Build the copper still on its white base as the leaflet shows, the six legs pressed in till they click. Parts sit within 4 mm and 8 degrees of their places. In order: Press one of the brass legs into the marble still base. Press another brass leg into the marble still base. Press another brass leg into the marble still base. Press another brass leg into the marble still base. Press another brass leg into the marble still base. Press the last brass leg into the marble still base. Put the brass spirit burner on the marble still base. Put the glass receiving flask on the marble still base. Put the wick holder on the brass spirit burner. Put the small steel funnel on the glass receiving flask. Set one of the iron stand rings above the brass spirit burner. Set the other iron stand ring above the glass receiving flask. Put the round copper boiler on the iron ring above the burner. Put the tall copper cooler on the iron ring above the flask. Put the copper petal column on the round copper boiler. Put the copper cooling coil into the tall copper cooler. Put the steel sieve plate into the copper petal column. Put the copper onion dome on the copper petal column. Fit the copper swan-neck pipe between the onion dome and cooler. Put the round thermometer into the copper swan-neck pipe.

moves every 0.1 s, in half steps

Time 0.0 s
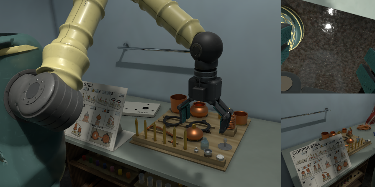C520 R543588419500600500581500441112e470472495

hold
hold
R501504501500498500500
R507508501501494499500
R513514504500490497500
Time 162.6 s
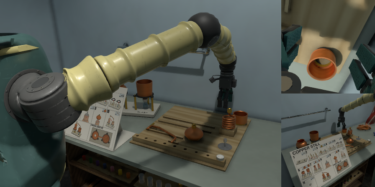C520 R606630556500600500552500586090e550525461

R586532459500506500500
R568532467
R543530480500502497500
R518516492
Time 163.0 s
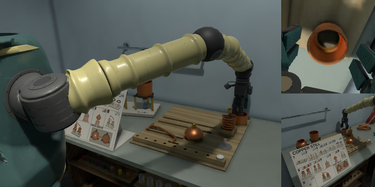C520 R622638549499600500554501584090e553536461

hold
R499498501
hold
hold
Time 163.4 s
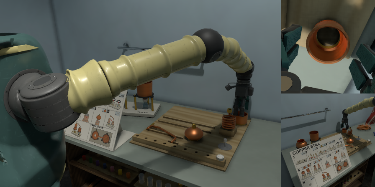C520 R622639548500600500554501584090e553537461

R497510500
R497520500
R497524500
R499520501
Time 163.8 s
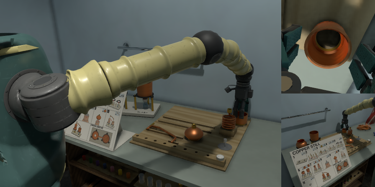C520 R622642549500600500554501584090e553539461

hold
R499502499
R499498499501502499460
R500498500500502500460
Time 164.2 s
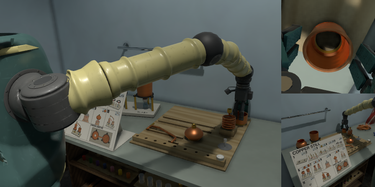C520 R622644548500600500555500584089e553540461

R500498500500500500460
R497500500500500500460
R497500500500500500490
R499502501500500500490
R500500500500500500490
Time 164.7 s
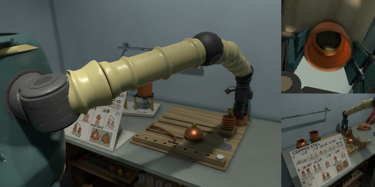C520 R622643549500600500555500583071e553540462

hold
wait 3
R492476503
R479450508500498500500e501462484
R451438521
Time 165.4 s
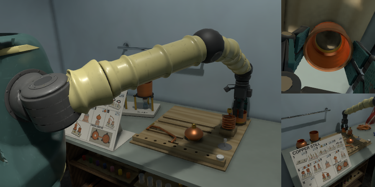C520 R621641549500600500555500584071e553536460

R425442532500496500500
R411450541500494500500
R404454543
R403458541499496501500
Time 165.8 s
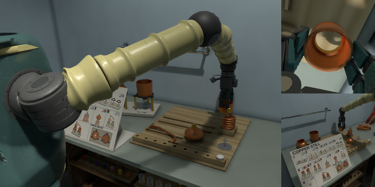C520 R602628557501600500552499585071e549521460

R403456541499494501500
R404458543e474456514
R403458544501496501500e475460512
R406458541500496500500
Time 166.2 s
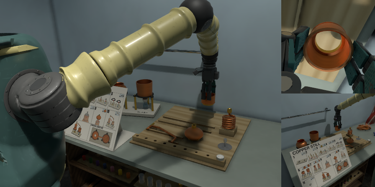C520 R584620565500600500550500587071e543511464

R406456541500496500500
R403458541499494501500
R403458541
R406458541501496501500e466468523
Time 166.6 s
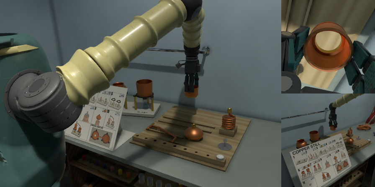C520 R562611574500600500546500589071e534501469

R406456541501496501500e466470523
R404458540499494501500e462472527
R406458541500494500500e460472529
R406460541500496500500e457474529
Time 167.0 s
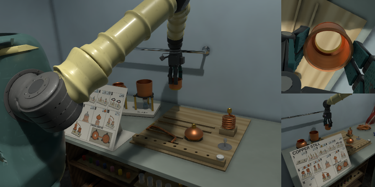C520 R539601584500600500543500590071e526494475

R406460541500496500500e455476529
R403460541500496500500
R401464543500496500500
R400476544500496500500
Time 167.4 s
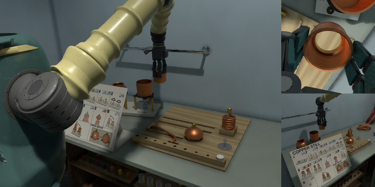C520 R518593593501600500540500592071e515489482

R400488544501494501500
R399496543501494501500
R399498543500496500500e452508543
R399500543500496500500
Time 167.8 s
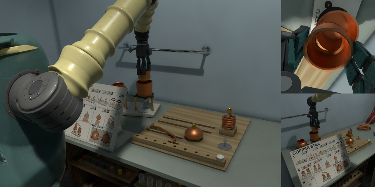C520 R498592601500600500537500593071e504489491

R397500544500496500500
R397504544501494501500
R399508543501494501500
R401518543500496500500
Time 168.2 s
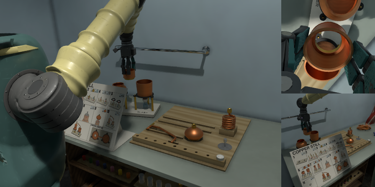C520 R476592611500600500533500594071e491492501

R408528541500496500500
R426536530
R454536518501498501500e481528524
R482520508
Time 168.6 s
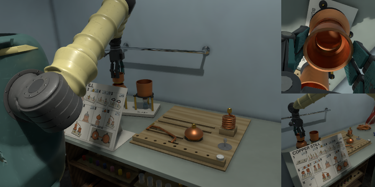C520 R458599619500600499531501595071e481498510

R497506500
hold
hold
hold
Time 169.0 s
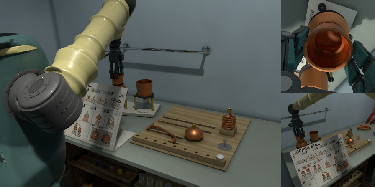C520 R456601619500600500531500595071e481499510

R501502499
R501504499
R501506499
R500508500
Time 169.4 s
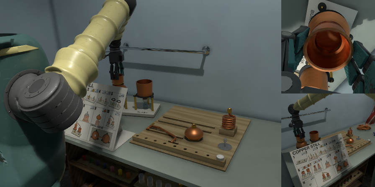C520 R457602619500600500531500595071e481499510

R500510500
R500510500
R500510500
R500508500
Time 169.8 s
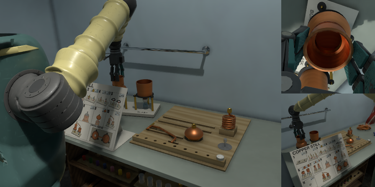C520 R457605619500600500531500595071e481500511

R500504500
hold
hold
R500502500500500500517
hold
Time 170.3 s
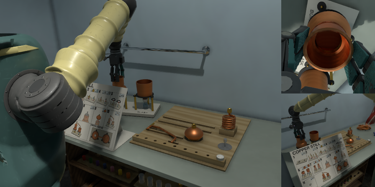C520 R457605619500600499531501595075e481501511

hold
hold
hold
hold
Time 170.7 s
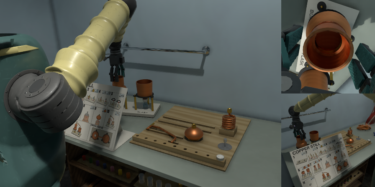C520 R457605619500600500531500595088e481501511

R501472499
R505448494500500500460
R525446482500500500460
R547462467500502500460
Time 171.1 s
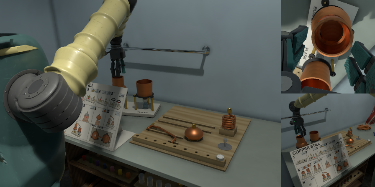C520 R459597617500600500531500595075e482496508

R573480453500504500467
R585496442499506501500e567474450
R591506439
R593512439500504500500
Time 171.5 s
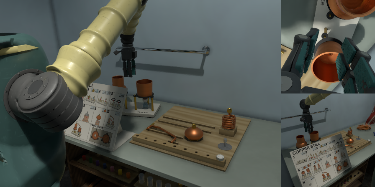C520 R477595606500600500534500594042e495489497

R591514439500506500500
R589512438500506500500
R589514438499504499500e557492449
R592516438499504499500
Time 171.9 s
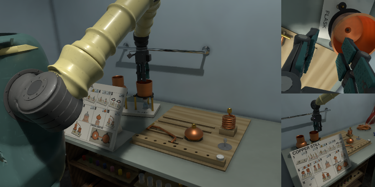C520 R499599591500600500538500593042e508486485

R592516438499506501500
R591514439500506500500
R591514439499504499500
R591514439499504499500e549504447
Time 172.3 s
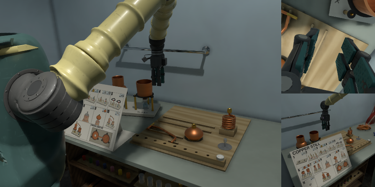C520 R520602577500600500541500591042e519485474

R589514438500506500500e550508445
R591514439500506500500e547508445
R589514438499504499500e544508448
R588516439499504499500
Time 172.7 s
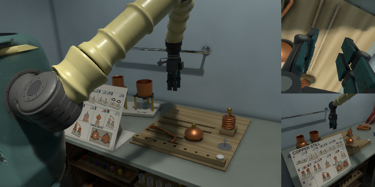C520 R537605565500600500544500590042e530487461

R591516439500506500500
R591514439500506500500
R591514439499504499500
R589514441499504499500e536520449
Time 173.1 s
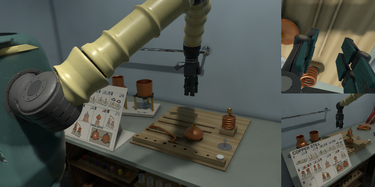C520 R558609552500600500548500588042e539490450

R589514441500506500500
R589516438500506500500
R589516438499506499500
R589514441499504499500
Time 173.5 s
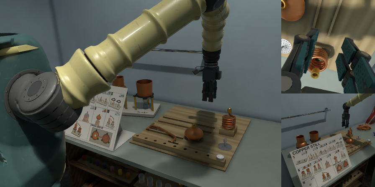C520 R580612537499600500552500586042e546494439

R588514442500504500500e531528455
R585516442500504500500e529530456
R569524452500504497500e521526471
R544526470
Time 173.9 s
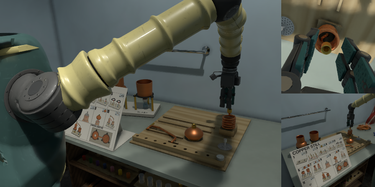C520 R597617526499600500554500584042e552501430

R519514488499502499500
hold
hold
R497500500
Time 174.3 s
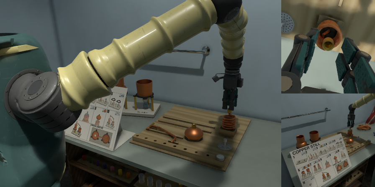C520 R599618525500600500555500584042e553502430

hold
hold
R496498502
hold
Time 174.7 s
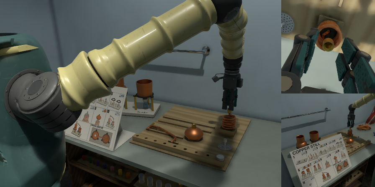C520 R598618525500600500555500584042e553502430

hold
hold
R500514500
R503528500
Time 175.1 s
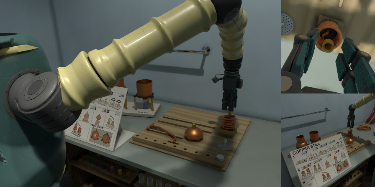C520 R598620525500600500555500584042e553503430

R503530500
R500524500
R499512499
R497502500
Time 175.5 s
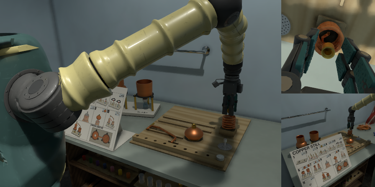C520 R599625525500600500555500584042e554505432

R499498501
R499500501501500499460
R500500500501500499460
R499498499500500500464
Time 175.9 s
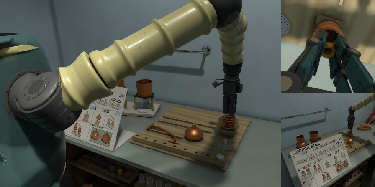C520 R599625525500600500555500584017e554505432

hold
hold
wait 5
R500496500
R500494500
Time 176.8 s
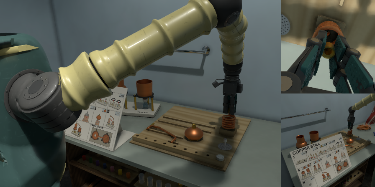C520 R599625525500600500555500584017e554505432

hold
hold
hold
R499478501
R497456503
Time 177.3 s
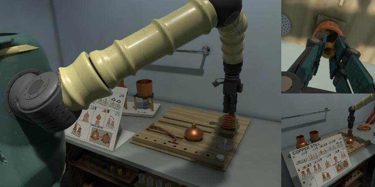C520 R599623525500600500555500584017e553504431

R492438506
R482432514500498500500
R462440530e485472502
R441452547500496500500
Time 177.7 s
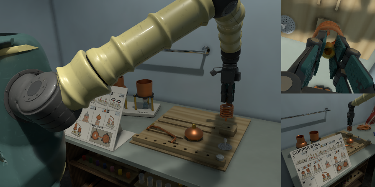C520 R596611527500600500554500584017e550498430

R429462557500494500500
R424462563500494500500
R421464563500494500500
R422464562500494500500
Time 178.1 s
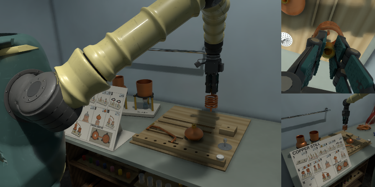C520 R581603539500600500551500586017e544491439

R423466560500494500500e474482541
R424466563500494500500
R422466564500494500500
R421464563501494501500
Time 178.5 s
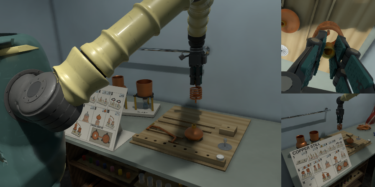C520 R562595555500600500546500589017e537486448

R422464562501494501500
R422464562500494500500e467488545
R424466563500494500500
R422466564500494500500
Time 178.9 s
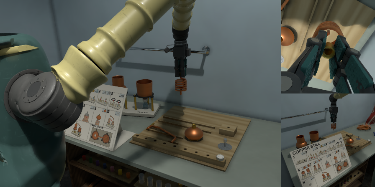C520 R547589567500600500542500591017e529483459

R422466562500494500500
R422464562500494500500
R424464563501494501500
R424466563501494501500e461500546
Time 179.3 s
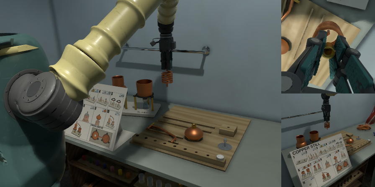C520 R528580582500600500538500593017e519481469

R424466563500494500500e460502547
R422468562500494500500e454502550
R421476563500494500500e453506552
R422490562500494500500e454514553
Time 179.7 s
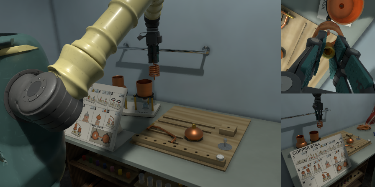C520 R513574594500600500534500594017e510482481

R432516557
R444544546503496500500
R465570530
R481586512
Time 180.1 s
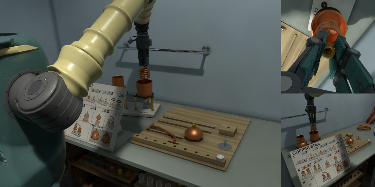C520 R498582606500600500531500595017e503488491

R494578503500500500500
R500556500
R500526497
hold
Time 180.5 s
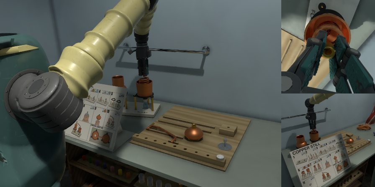C520 R497595607500600500531500595017e503493495

hold
R500498500
hold
hold
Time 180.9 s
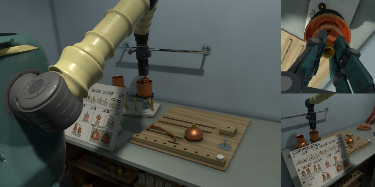C520 R497595607500600500531500595017e503493495

hold
R501500499
hold
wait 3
R499500499501500501500
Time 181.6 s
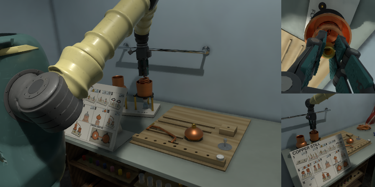C520 R498596606500600500531500595017e503493495

R499504499
R500506500500500503500
R499508501
R499510501
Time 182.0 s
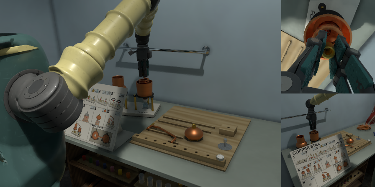C520 R498597607498600500531500595017e504494495

R499508499
R499506499
R500508500
R500510500
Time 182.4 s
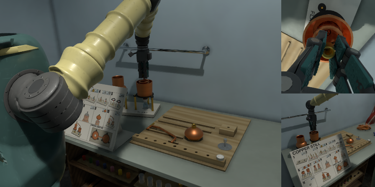C520 R497599606498600500531500595017e504495495

R500508500
R499508499e508508500
R499508499
R500510500
